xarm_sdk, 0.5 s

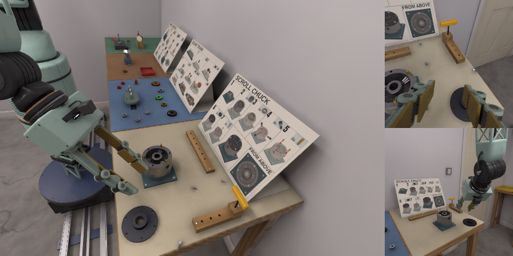R -374 -722 993, 8 -67 -74, -100 -9 -2, 60. Base. Camera -640 -920 1419, 77 15 -62, 27 -96 9
arm.set_servo_cartesian([-373.8, -721.5, 993.3, -178.3, -42.1, -85.8])
arm.set_gripper_position(290)
base.move(0.0, 0.0, 0.0)

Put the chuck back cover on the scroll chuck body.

arm.set_servo_cartesian([-427.2, -739.0, 942.4, -179.5, -42.4, -91.7])
base.move(0.1, 0.1, 0.0)
